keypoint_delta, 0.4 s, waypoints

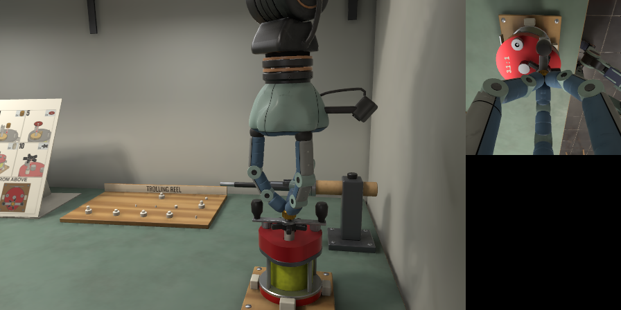R 67 157 471, 1 100 0, -65 1 -76, 3, tips 0 -8 145, 8 6 147, -9 5 146. Base. Camera 309, 0 20 98, 100 3 0

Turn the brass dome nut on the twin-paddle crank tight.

R500499500494500512504500488t500493502i504501500m496503501
